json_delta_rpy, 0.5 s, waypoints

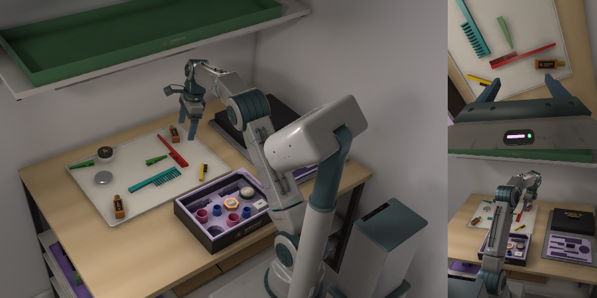R 683 -61 94, 4 18 -98, 96 -29 -1, 96. Base. Camera -473 721 1145, 60 -49 -63, -61 -79 4

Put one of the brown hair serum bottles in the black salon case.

{"arm": {"position": {"x": 82.7, "y": 3.5, "z": -22.1}, "rotation": {"roll": -1.5, "pitch": 0.0, "yaw": -3.5}}}
